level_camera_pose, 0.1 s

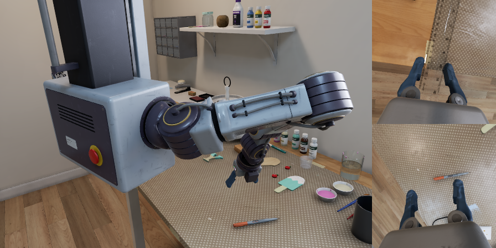R 149 498 768, -10 90 42, 98 0 22, 72. L -338 575 1262, 45 86 23, 46 0 -89, 38. Base. Camera 694, -2 36 93, 100 5 0
R537625442490590542598500522072 L416644565545586523546500411038 B500500500

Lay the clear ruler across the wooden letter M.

R537624442 L416644566545586523546500411029 B551483530
